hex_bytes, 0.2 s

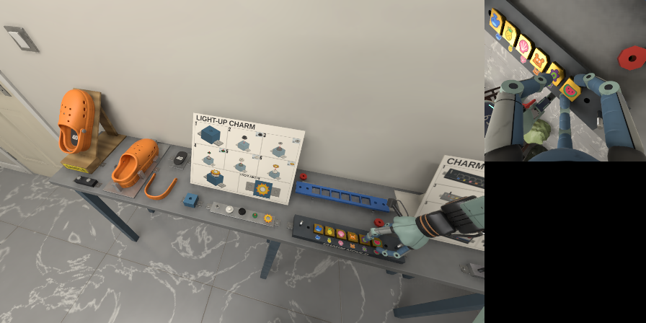R 447 687 244, -41 91 7, 90 42 -15, 38, tips 0 -31 146, 22 12 148, -22 12 148. Base. Camera 730, 0 76 65, 100 0 0

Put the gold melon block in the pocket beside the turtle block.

800800800800800800B5B8007DE8008438128087BE812807800800800
